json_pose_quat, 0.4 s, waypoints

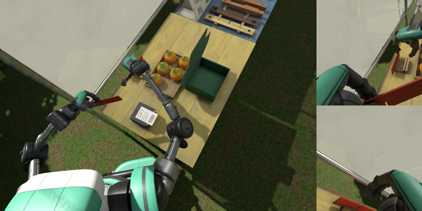R 674 -177 996, 22 0 -98, 80 57 18, 40, tips 15 19 125, 24 74 126, 7 74 126, -10 40 66, -22 39 59. L 478 -4 1084, 10 -36 -93, -99 -7 -8, 0, tips 15 -38 124, 24 -51 125, 7 -51 125, -10 -42 56, -22 -42 51. Base. Camera 132 -318 1809, 34 3 -94, -17 -98 -10
{"right": {"position": [0.674, -0.177, 0.996], "rotation": [0.095, 0.459, 0.882, 0.052], "gripper": 0.040, "thumb": [0.015, 0.019, 0.125], "index": [0.024, 0.074, 0.126], "middle": [0.007, 0.074, 0.126], "ring": [-0.010, 0.040, 0.066], "little": [-0.022, 0.039, 0.059]}, "left": {"position": [0.478, -0.004, 1.084], "rotation": [0.099, 0.713, -0.674, 0.164], "gripper": 0.000, "thumb": [0.015, -0.038, 0.124], "index": [0.024, -0.051, 0.125], "middle": [0.007, -0.051, 0.125], "ring": [-0.010, -0.042, 0.056], "little": [-0.022, -0.042, 0.051]}, "base": [0.000, 0.000, 0.000]}

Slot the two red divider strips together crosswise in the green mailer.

{"right": {"position": [0.757, -0.148, 0.914], "rotation": [0.236, 0.346, 0.907, -0.045], "ring": [-0.010, 0.040, 0.065], "little": [-0.021, 0.039, 0.059]}, "left": {"position": [0.478, -0.003, 1.084], "rotation": [0.096, 0.713, -0.676, 0.159], "thumb": [0.017, -0.055, 0.117], "index": [0.021, -0.042, 0.122], "middle": [0.006, -0.043, 0.121], "ring": [-0.011, -0.042, 0.056], "little": [-0.021, -0.041, 0.051]}}
